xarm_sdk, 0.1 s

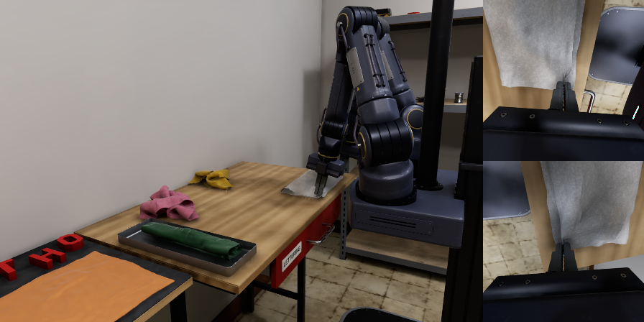R 297 -232 823, 21 0 -98, 98 2 21, 2. L 289 45 823, 21 0 -98, -98 -1 -21, 2. Base. Camera -107 1166 1219, 52 -82 -24, -85 -53 -3
right.set_servo_cartesian([296.7, -232.2, 823.0, 167.9, 0.2, 91.0])
right.set_gripper_position(17)
left.set_servo_cartesian([289.4, 45.0, 823.1, -168.0, 0.0, -89.2])
left.set_gripper_position(14)
base.move(0.0, 0.0, 0.0)

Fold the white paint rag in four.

right.set_servo_cartesian([295.4, -232.5, 821.4, 167.9, 0.2, 91.0])
right.set_gripper_position(23)
left.set_servo_cartesian([289.2, 44.6, 821.7, -168.0, 0.1, -89.3])
left.set_gripper_position(22)
base.move(0.0, -0.1, 0.0)
